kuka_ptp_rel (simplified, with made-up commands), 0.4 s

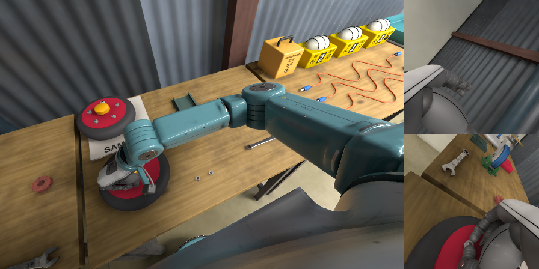R joints 71 13 -89 104 52 -57 20, 373 99 54, 0 -1 -100, 28 96 -1, 1, tips 18 36 106, 18 60 107, 6 44 74. L joints 32 99 21 133 34 -80 145, 434 438 631, 100 -9 2, -8 -96 -26, 96, tips 15 12 123, 21 -106 124, 4 -106 125. Torso joints 308. Base. Head -25 54. Camera 134 -31 534, 53 -25 -81, -42 -91 0

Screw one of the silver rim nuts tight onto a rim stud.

R: PTP_REL {A1 -8.19, A2 -6.18, A3 2.44, A4 4.36, A5 -24.49, A6 -25.22, A7 37.14}
R: GRIP(0.0)
R: SET_thumb({thumb_x -0.1, thumb_y 2.1, thumb_z -1.0})
R: SET_index({index_x 0.2, index_y -0.6, index_z -0.3})
R: SET_middle({middle_x 0.0, middle_y 0.4, middle_z -1.3})
L: PTP_REL {A1 -0.08, A2 0.05, A3 -0.02, A4 -0.05, A5 -0.04, A6 0.07, A7 0.07}
